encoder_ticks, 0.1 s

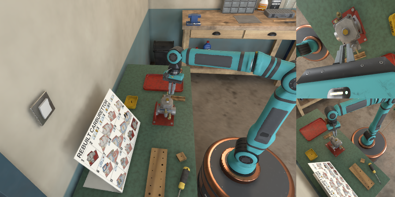R joints 2 -7 103 12 85 86, 581 28 166, 0 21 -98, 100 0 0, 8. Camera 338 846 871, 33 -67 -66, -91 -41 -4
2073,1964,3220,2189,3014,3031,8

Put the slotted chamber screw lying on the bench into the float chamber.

2077,1933,3261,2183,2952,3276,5
